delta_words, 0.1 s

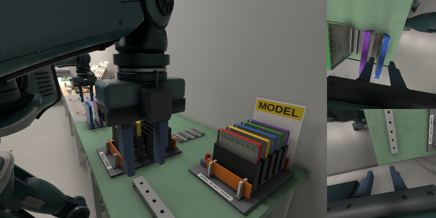R -26 144 217, 1 100 0, 83 0 55, 40. L -401 203 854, 0 100 0, -84 0 -55, 35. Base. Camera 358, 0 28 96, 100 -1 0

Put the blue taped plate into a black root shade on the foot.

R right 0 L down 18 away 1 tipaway 0 B500500500
